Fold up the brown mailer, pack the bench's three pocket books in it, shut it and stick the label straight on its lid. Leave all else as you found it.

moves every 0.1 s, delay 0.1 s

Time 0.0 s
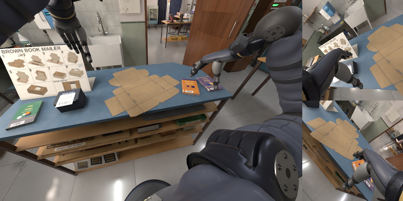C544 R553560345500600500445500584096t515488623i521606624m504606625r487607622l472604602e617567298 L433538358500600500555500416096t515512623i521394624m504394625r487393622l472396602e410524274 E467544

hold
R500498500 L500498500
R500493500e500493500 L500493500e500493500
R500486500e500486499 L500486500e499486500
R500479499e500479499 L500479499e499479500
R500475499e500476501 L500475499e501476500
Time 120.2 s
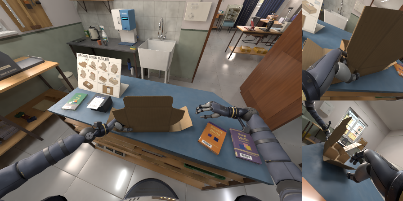C546 R571624344437574523430433525034t514522625i524572625m506572626r490540567l479539560e612610253 L468635333588547497494504400026t517482624i518427625m507456565r490458558l479459553e372599252 E500546

Lt499491498i498505499r500499498
R499508501 Lt499492499i498503500
R497518501e496503500 Lt499493499i498502500m500500501r499500500
R495525501e494505500 Lr500500501l500501501
R495527501 Lt499493499m500500502
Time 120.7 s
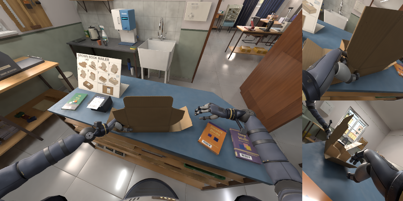C546 R570629344438575523430433525034t514522625i524572625m506572626r490540567l479539560e612611252 L468636333588547497494504400027t517483624i517426625m507455564r490457557l478458551e372599252 E500546

R491526500 Lr500500501
R486522500 Lt499492499i498505499
R479510501500499501500 Lt499491499i498506499m499500500
R474493502500498503500 Lt499490499i498507499r500500499l500499499
R471481502501498503500 Lm500499499
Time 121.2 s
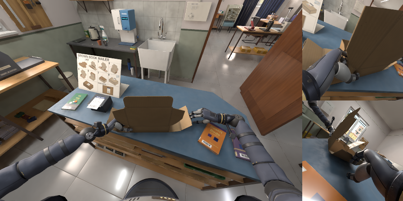C546 R561637344435573522431432524034t514522625i524572625m506572626r490540567l479539560e606616253 L468636333588547497494504400026t517482624i517426625m507456564r490458558l478459552e372599252 E500546

R470476501501498504500 Lm500499499r500499498
R468480501501496505500 Lt499491499i498505500
R466488502502493506500 Lt499492499i498504500
R463495504502490507500e483507519 Lt499493499i499503500m500500501r500501501
R461499504501487507500 Lt499494499i499502499m500500502r500501502l501501501
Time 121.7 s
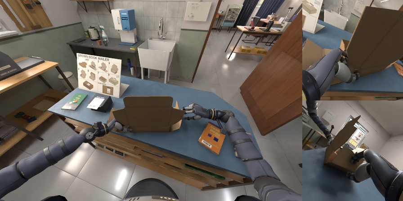C546 R545629344428567518435426516034t514522625i524571625m506572626r490540567l479539560e602619256 L468636333588547497494504400027t517483625i517426625m507455563r490457556l478458551e372599252 E500546

R463501505501487504500i500502500 Lt499495499i498501499m500501503r500501503l501501502
R466501504500488499500 Lm499501504r500501503l501501503
R470501503500490495500 L500506499498500500500t499492499i499506500
R474502503500492492500 Lt499488498i499511499m500499501r500500499l501500500
R480505502499495486500i500499500 Lt499483497i499516497m500498499l500499498
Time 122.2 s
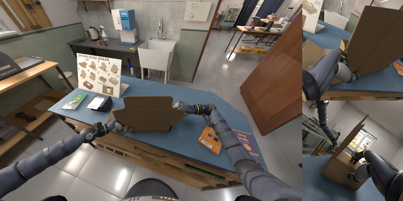C546 R527628345425566503434425502036t514522625i524573625m506573626r490540567l479539560e593620270 L468636333588547497495504400026t517482624i518425625m506457566r490459560l479460554e372599252 E500546

R486509501499498478500 Lt499484497i499514497r500499497
R491511501500499473500m501498500 Lt499486498i498510499m500499498l500499498
R492511501500500472500 Lt499489499i498506500
R492511501500500472500 Lt499491499i498504500r500499499
R493510501501500472500 Lt499493499i498502500
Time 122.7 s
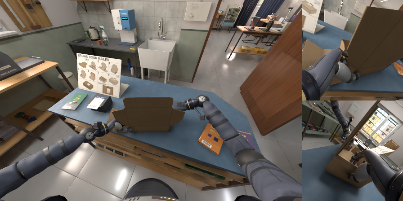C546 R522634345460592499408460500035t514522625i524572625m507572625r490540567l479539560e595614278 L468636333588547497494504400026t517482625i518428625m507455564r490457557l478458551e372599252 E500546

R496507501501500479500t501500499m500498499 Lt499494499i498501500m499500501r500500501l500501501
R499505501500501490500m499497499 Lt499495499i498501500m499501503r500501502l500501502
R501505501 L501506499t498496500i498501500m500501504r500502503l501501503
Rm499496500 Lm500500504r500501503l501501503
Ri500498500 Lt498493499i498507499
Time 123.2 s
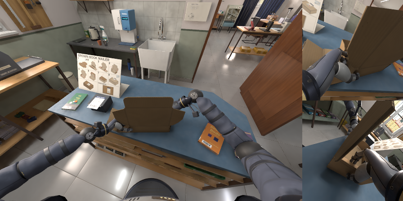C546 R521635346482598500402482500038t515520624i524573625m507574625r490540567l479539560e595609285 L468636333588547497494504400027t517482625i517424626m507457566r490459559l479460554e372599252 E500546

R502505501500500499500t500502500 Lt499492499i498509499m500499500r499499499l500499499
R502505501499500498500m499495500 Lm500499499r499499498l500499498
R503505501499500497500 Lt499493499i498507499r500499497
R504505501 Lt499494499i498505499r500500499
R504505501500500497500t500502500m500494500 Lt499495499i498503499m499500501
R505505501i500497500 Lt499496499i498502500m499500502r500501502l500500501
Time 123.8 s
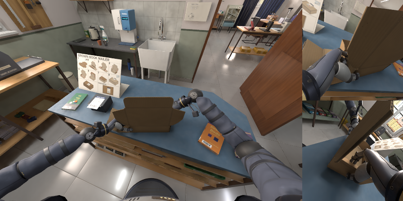C546 R522635345484599500401484500037t515521624i524573626m506574626r490540567l479539560e595608285 L468636333588547497494504400026t516482625i517426625m507456565r490458558l478459553e372599252 E500546

R505505501499500497500t500501500m500493499
R505505501499500497500m500492498 Lt499493499i498506500
R506506500499500497500t500499500i500495499m500491498 Lt499489498i499511498m500499500r500499499l501500499
R507506500499500497500m499490498 Lt499488498i499513498m500499499r500499498
R507505500499500496500i500494499m499489497 Li498510498m500499498r500499497l500499498
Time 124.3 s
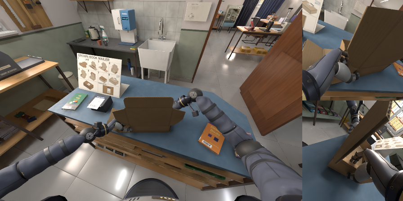C546 R522635345488599500401488500037t515522624i524574626m506576626r490540567l479539560e596607286 L468636333588547497495504400026t517482624i518425625m506457566r490458560l478459554e373599252 E500546

Ri500493499m500488497 Lt499490498i498507499m500499498
R507505501500500496500m500487497 Lt499491499i498504500
R508505501i499493499 Lt499492499i498502500
R508505501499500502500m500486496 Lt499493499i498502500m500500501r500500501l501501501
R509504501499500509500i499493499 Lt498495499i498502500m500500503
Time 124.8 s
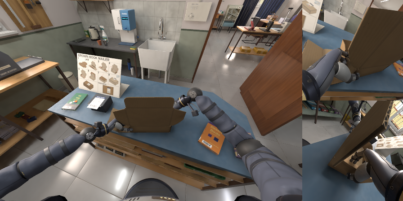C546 R523635345492600501400492500037t515522624i524573626m506575626r490540567l479539560e596607287 L468636333588547497494504400026t517482625i517427625m507455563r490457557l478458552e373599252 E500546

R507503501499500514500 Lt498497500i498501500m500500504r500501503l501501502
R507502501499500517500 Lt498498500i498501500m500500505r500501503l500501503
R506501501500500518500i499497499 Lt499499500r500501503
R506501501500500517500t500502500m499493498 Li499502500m499499505r500501502l500501502
R505501502500500513500i500499500m499495498 Lr500501502
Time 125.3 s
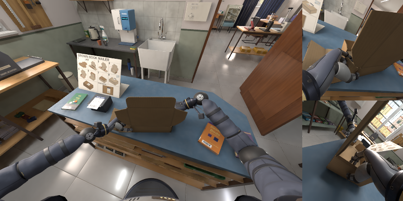C546 R525635345464593500407464500032t515521624i523569625m507568624r490540567l479539560e597612278 L468636333588547497495504400026t516481625i517424626m507458566r490459561l478460555e372599252 E500546

Lt499497499i498505499r500500501
R501501502500500497500i500501500m500497499r500500499 Lt500494499i499509499m500498501r500499499l500499499
R498502501500500488500i500501500m500498499e505490509 Lt500492499i499511499m500498499r500500497l501499498
R497503501500500483500m500499500 Lt500491498i499511498m500499498r500500497l501499498
R497504501500500482500i500502500 Lt500492499m500499498r500500497l500499498
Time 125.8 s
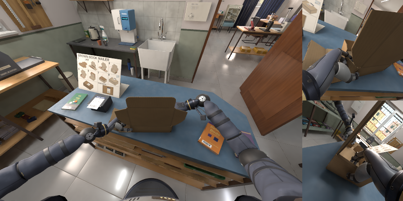C546 R525635345465594500406465499032t515521624i523570625m506568624r490540566l479539560e598611279 L468636333588547497495504400024t516480624i518425625m506457566r490459561l478460555e372599252 E500546

R499504501500500486500m500500501 Lt500494499i498505499l500499498
R500503501 Lt500495499i498502500m500499500r499499498
Rm500499500 Lt500496500i498500501m500499501r499499500
Lt500497500i498500501m500500503r500500502l500501502
Rm500499500 Lt500498500i498500500m500500504r500501503
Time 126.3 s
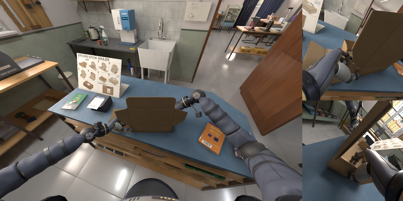C546 R525635345483599501401483499034t515522624i523572625m506571625r490540566l479539560e598607284 L468636333588547497495504400025t516481624i517426625m507456564r490458558l479459552e372599252 E500546

R500503501499500499500t500499500 Lt500499500m500500505r500501503l500501503
R500503501499500497500i501500501 Li498501500r500500503l501501503
R500503501499500495500 Lt500498500i498502500m499499504
R500503501500500495500 Lt500496499i498506499m499498503
R500502501500500495500m500499501 Lt500494499i498509498m500498500r500500498l500499498
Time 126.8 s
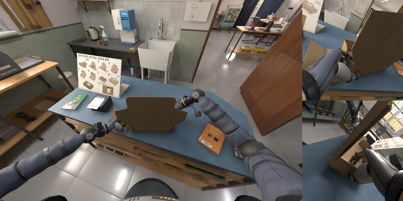C546 R525635345487599500401487499036t515521624i524573626m506572625r490540566l479539560e597607285 L468636333588547497495504400026t516481625i517422626m507458568r490459562l479461557e372599252 E500546

R500503500500500495500 Lm500498499
R501503500499500501500 Lt500494499i498508499m500499499r500500497l500499498
R502502500499500510500i499499499 Lm500499499r500499497l500499498
R504502501499500515500 Lt500495499i498504500l500499498
R504501501500500517500 Li498503500
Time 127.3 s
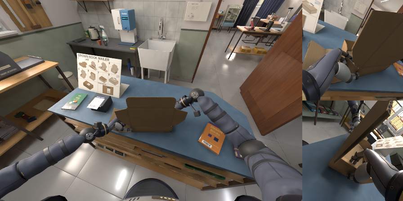C546 R525635345486599500401486500036t515521624i524573626m506573626r490540566l479539560e598607284 L468636333588547497495504400024t516481624i517427625m507457565r490459559l478459554e372599252 E500546

R504500501500500518500i500498500m499497499 Lt500496500i498502500m499499501l501500500
R504500501500500518500r500500501 Li498502500m499499502r500500501l501501501
R504500501500500513500 Lt500497500m500500503r500501502l501501502
Rt500501500 Lt500498500i498502500m500500504r500501503l500501502
R499501501499500497500m501498499 Li498502500m500499504l500501502
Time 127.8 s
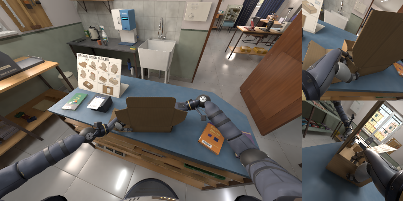C546 R525634345458591500409458499036t515521624i524572626m505572626r490540566l479539560e598612278 L468636333588547497495504400026t516481625i517424626m507457565r490458559l479460554e372599252 E500546

R497502501499500489500i500498499 Lm499499504r500500502
R497503501500500483500 Lr500500502l500500502
R497503500500500482500 Li498505499r500500501
R498503500500500486500 Lt500496499i498507499m500498502r500500499l501500500
R499503501 Lt500495499i498508499m500498501r500500498l501500498
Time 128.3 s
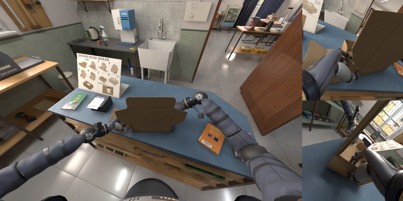C546 R525635345477597500403477500034t515522624i524571625m506571625r490540566l479539560e598608282 L468636333588547497495504400026t516481625i517423626m506458567r490459563l478460557e372599252 E500546

Ri500500501 Lt501494499i499508499m500498500r500500497
Lm500498499l500500498
Rm500499500 Lt500495499r500499498l500499498
Rm500500501 Li498505499m500498499
R500502501500500498500r500500499 Lt500496500i498504500m500499500
R500502501500500496500 Li498503500m500500501
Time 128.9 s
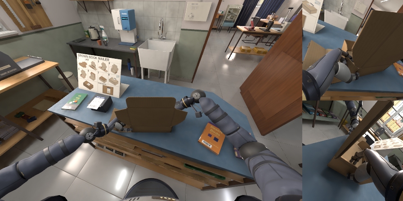C546 R525635345483599500401483500035t515522624i524572626m507572625r490540566l479539560e598607284 L468636333588547497495504400025t516481624i517426625m507456565r490458559l479459553e372599252 E500546

R500502501499500495500 Lm499500502
R500501501499500495500 Lt500497499i498503499m499500503r499500501l500500501
R499502501500500495500m500499499 Lt500498500i498502500r500500502
Li498501500m500499504r500501502l500501502
R502501501500500505500 Lt500497500i498504500r500501502
